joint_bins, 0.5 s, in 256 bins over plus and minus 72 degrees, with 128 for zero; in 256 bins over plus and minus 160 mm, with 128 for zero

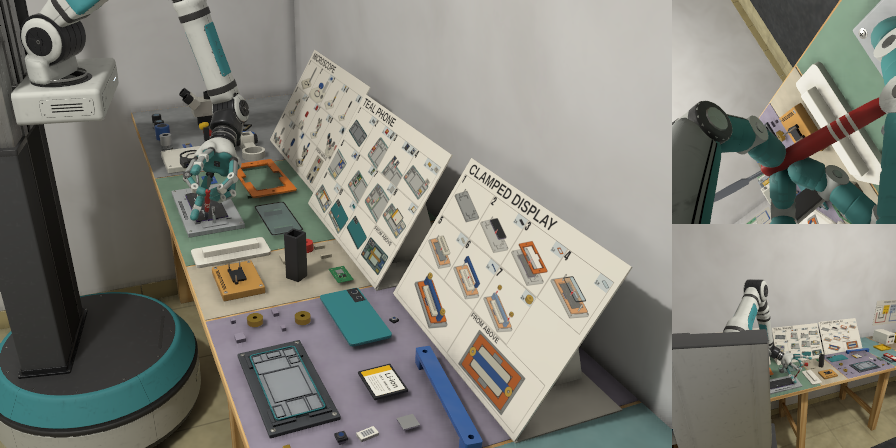R joints 22 46 117 -85 60 55, 404 -372 102, -25 -83 -50, 96 -16 -23, 7, tips 0 -12 131, 90 -29 145, 7 8 131, -7 8 131, -90 -29 145. Torso joints 680. Base. Camera 463 -1791 747, 14 88 -46, 99 -16 -1

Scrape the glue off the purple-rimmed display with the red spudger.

118 126 136 135 130 135 0 128 128 128 128 128 128 128 128 128 128 128 128 128 128 128 128 128 128 128
